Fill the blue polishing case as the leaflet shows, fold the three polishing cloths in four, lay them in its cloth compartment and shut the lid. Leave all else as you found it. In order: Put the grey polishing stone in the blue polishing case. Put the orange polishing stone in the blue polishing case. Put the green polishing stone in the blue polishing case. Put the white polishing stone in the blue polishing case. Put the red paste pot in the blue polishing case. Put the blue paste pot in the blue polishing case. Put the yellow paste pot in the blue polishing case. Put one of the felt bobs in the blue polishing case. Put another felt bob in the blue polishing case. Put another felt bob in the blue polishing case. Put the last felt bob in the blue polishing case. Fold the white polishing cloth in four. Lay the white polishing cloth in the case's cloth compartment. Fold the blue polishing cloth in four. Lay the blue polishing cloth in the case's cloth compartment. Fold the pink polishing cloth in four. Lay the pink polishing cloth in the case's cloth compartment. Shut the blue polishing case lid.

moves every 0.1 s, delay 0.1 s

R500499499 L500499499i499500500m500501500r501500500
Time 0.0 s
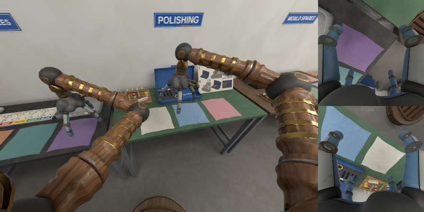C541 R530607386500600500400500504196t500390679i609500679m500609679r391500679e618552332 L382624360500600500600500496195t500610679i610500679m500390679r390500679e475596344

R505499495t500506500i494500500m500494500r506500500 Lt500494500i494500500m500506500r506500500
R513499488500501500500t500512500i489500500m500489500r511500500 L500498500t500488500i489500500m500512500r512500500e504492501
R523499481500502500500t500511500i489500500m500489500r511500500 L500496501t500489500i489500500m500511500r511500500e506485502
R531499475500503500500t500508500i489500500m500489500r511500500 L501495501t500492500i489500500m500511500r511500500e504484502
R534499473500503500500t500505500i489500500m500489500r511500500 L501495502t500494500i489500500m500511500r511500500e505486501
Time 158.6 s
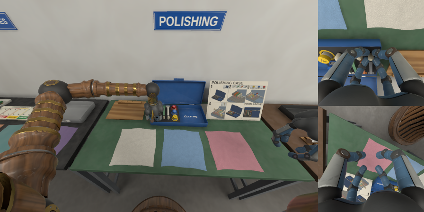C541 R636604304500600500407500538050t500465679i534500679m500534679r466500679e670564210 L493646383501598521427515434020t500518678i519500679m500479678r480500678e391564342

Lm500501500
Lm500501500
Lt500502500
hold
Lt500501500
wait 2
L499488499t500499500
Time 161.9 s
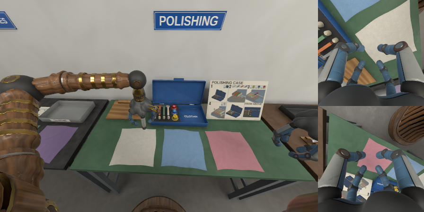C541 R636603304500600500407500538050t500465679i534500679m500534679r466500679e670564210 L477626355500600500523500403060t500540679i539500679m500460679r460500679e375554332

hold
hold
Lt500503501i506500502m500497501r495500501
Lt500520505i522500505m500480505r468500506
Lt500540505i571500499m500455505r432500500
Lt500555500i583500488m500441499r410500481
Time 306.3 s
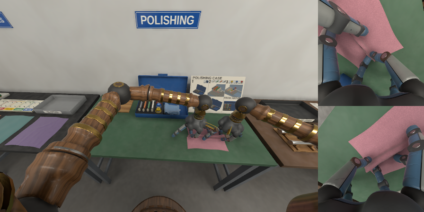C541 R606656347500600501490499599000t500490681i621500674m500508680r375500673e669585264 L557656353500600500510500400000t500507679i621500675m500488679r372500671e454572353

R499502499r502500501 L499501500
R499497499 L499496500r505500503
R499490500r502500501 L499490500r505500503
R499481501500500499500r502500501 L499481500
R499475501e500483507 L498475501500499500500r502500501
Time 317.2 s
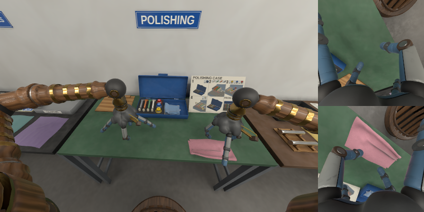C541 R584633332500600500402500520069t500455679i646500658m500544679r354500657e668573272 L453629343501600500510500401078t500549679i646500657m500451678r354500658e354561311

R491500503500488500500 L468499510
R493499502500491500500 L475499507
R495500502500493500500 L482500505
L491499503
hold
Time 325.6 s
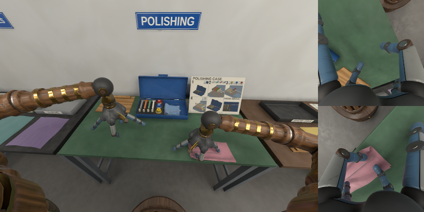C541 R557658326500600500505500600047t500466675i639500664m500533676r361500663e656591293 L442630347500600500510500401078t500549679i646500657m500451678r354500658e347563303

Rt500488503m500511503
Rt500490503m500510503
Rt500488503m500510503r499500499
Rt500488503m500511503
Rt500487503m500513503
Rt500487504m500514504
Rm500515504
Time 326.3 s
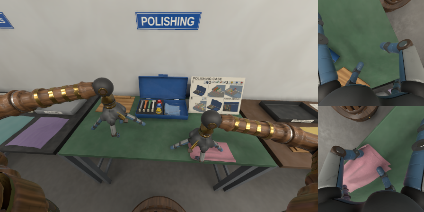C541 R558658326500600500505500600064t500457677i646500658m500541677r354500658e656591293 L442631347500600500510500401078t500549679i646500657m500451678r354500658e348563303

Rm500516504
Rt500488504
Rm499517504
R501502498t500487504m499518504
R501501498m499519504
R501500498m500518504
R501500496
R501499495t500494502m500510502
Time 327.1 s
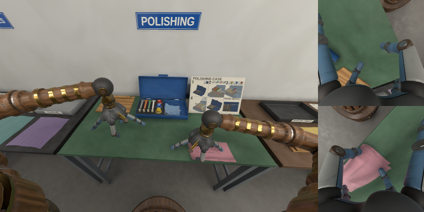C541 R558657326500600500505500600088t500446681i646500658m500554680r354500658e657591293 L442631347500600500510500401078t500549679i646500657m500451678r354500658e348563303

R500499493t500505499m500505501
R500498492t500509498m500500501
R500497492t500508498m500495500
R499493493m500491499
R499488494t500502499m500490497
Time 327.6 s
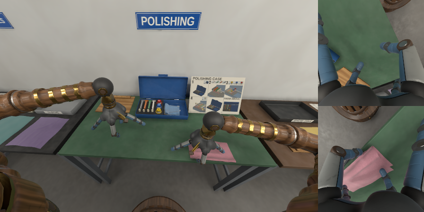C541 R558655322500600501505499600081t500454679i646500658m500554681r354500658e657590292 L442630347500600500510500401078t500549679i646500657m500451678r354500658e347563303

R501485497500498500500m500492498
R505484500500494499500m500495499
R509483501499490499500
R512482502499488500500
R512485503500486500500
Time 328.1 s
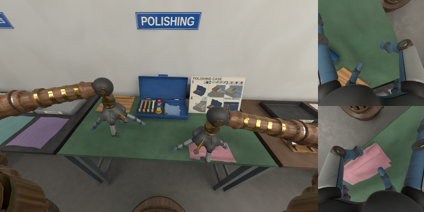C541 R561646322500600500491500600072t500455679i646500658m500546679r354500658e660584290 L442631347500600500510500401078t500549679i646500657m500451678r354500658e347563303

R510492502500484500500
R507496501500483500500e503492495
R507497501500483500500
R508496501500483500500
R508496501500483500500
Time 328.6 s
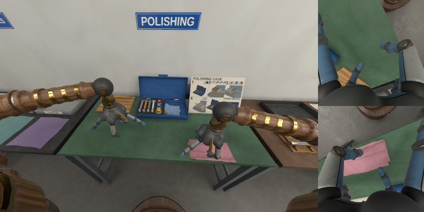C541 R566643324500600500459500591072t500455679i646500658m500546679r354500658e662580285 L442631347500600500510500401078t500549679i646500657m500451678r354500658e347563303

R508497501500483500500
R508497501500484500500
R508497501501484500500
R509497501501483499500
R509497501500483499500
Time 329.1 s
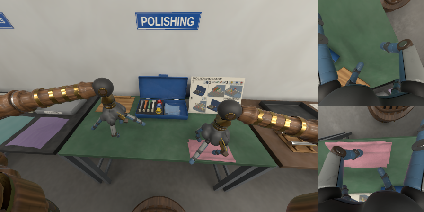C541 R570642325500600501431500573072t500455679i646500658m500546679r354500658e665579281 L441631347500600500510500401078t500549679i646500657m500451678r354500658e347563303

R509497502500484500500e502495494
R509497502500484500500e502494494
R509497501500483500500
R508497501500483500500
R508496501500483500500
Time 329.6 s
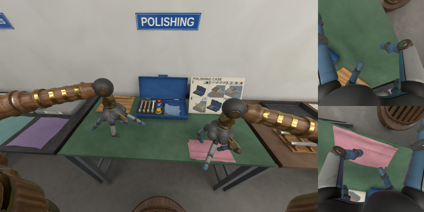C541 R575641326500600500411500546072t500455679i646500658m500546679r354500658e667577276 L441631347500600500510500401078t500549679i646500657m500451678r354500658e347563303

R509496501500483500500
R509497501501484500500
R508497501501485499500
R507497501500486499500
R506498501500488500500
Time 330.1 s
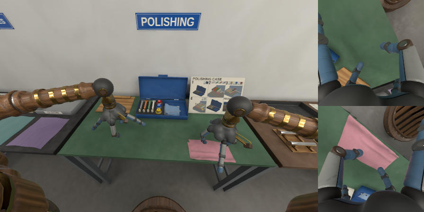C541 R580639327500600500401500517072t500455679i646500658m500546679r354500658e668576272 L441631347500600500510500401078t500549679i646500657m500451678r354500658e347563303

R505498501500491500500
R503498500500495500500
hold
hold
R499501499m500499499
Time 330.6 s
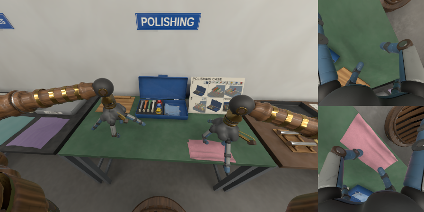C541 R581639328500600500400500508072t500455679i646500658m500546679r354500658e668576271 L441631347500600500510500401078t500549679i646500657m500451678r354500658e347563303

R498506498
R498512497m500499500e498503503
R497518496500501499500e499509503
R497523496500502499500e499515502
R497525497e499516501
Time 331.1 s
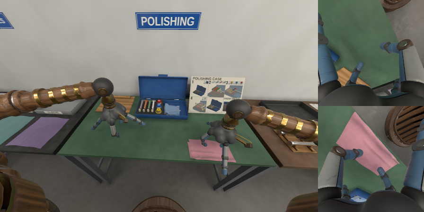C541 R580647327500600500400500509070t500455679i646500658m500545679r354500658e668580271 L441631347500600500510500401078t500549679i646500657m500451678r354500658e347563303

R498524497e499514500
R499519498
R499512499
R499505499
hold
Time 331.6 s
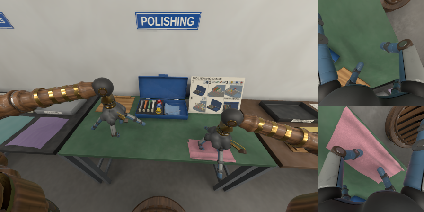C541 R580656326501600500400501510070t500455679i646500658m500545679r354500658e667585271 L441630347500600500510500401078t500549679i646500657m500451678r354500658e347563303

hold
hold
R501501499
R501503499501501501500
R501504499
R500503499
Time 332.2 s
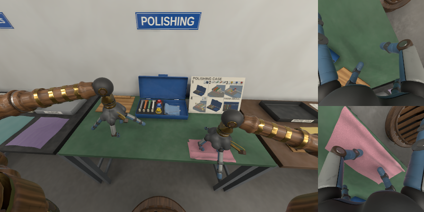C541 R580657326500600501401500511070t500455679i646500658m500545679r354500658e668586269 L441630347500600500510500401078t500549679i646500657m500451678r354500658e347563303

R500503499
R500503499
Rm500501500
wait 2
Rt500504501m500496501
hold
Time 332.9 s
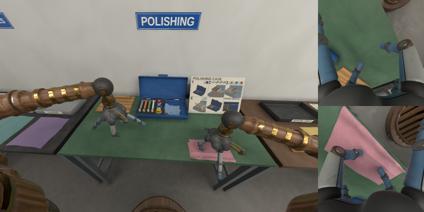C541 R580658326500600501401500511069t500456679i646500658m500544678r354500658e668586269 L442631347500600500510500401078t500549679i646500657m500451678r354500658e347563303

Rt500504500
Rt500505500m500495500
Rt500505500m500495500
Rt500504500m500495500
Rt500504500m500496500
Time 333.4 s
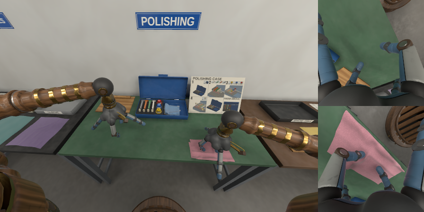C541 R580658326500600501401500511052t500464678i646500658m500536678r354500658e668586270 L442630347500600500510500401078t500549679i646500657m500451678r354500658e347563303

Rt500504500m500496500
Rt500504501m500496501
R499502499t500503501
Rt500504501m500496501
Rt500505500m500496500
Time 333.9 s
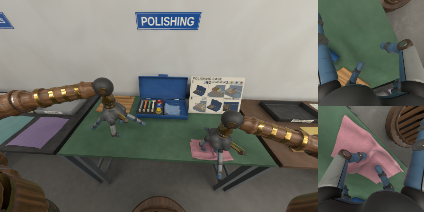C541 R580658327500600501401500511041t500470679i646500658m500530679r354500658e668586270 L442630347500600500510500401078t500549679i646500657m500451678r354500658e347563303

Rt500505500m500495500
Rt500505500m500496500
Rt500504501m500496501
Rt500504501m500496501
Rt500504501m500496501
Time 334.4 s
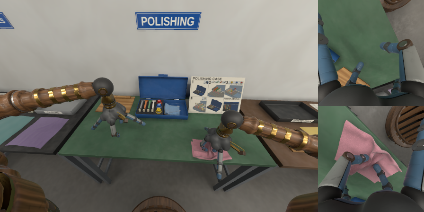C541 R580658327500600501401500511024t500479679i646500658m500523679r354500658e668586270 L442630347500600500510500401078t500549679i646500657m500451678r354500658e347563303

Rt500504500m500496500
Rt500505500m500495500
Rt500504500m500496500
Rt500504501m500496501
Rt500504501m500496501
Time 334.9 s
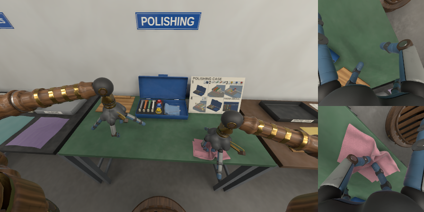C541 R580658327500600501401500511010t500487679i646500658m500516679r354500658e668586270 L442630347500600500510500401078t500549679i646500657m500451678r354500658e347563303

Rt500504500m500496500
Rt500508496i499500501m500489494r502500502
Rt500514491i495500504m501479487r506500505
Rt500519487i492500507m501472481r507500506
Ri492500506r508500506
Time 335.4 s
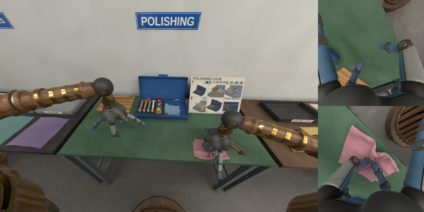C541 R580658326500600501401500511001t500492678i641500662m499512677r359500662e668586270 L441630347500600500510500401078t500549679i646500657m500451678r354500658e347563303

Ri492500506r508500506
Ri492500506r508500506
Ri492500505r508500505
Ri492500505r508500505
Ri493500504r508500505
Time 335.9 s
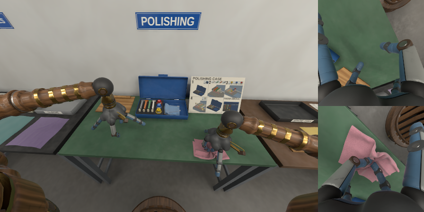C541 R580658326500600501401500511000t500492678i628500671m499512677r372500671e668586270 L441630347500600500510500401078t500549679i646500657m500451678r354500658e347563303

Ri492500504r508500505
Ri493500504r507500504
Ri494500503
R500498499i495500502
R500491499r502500501
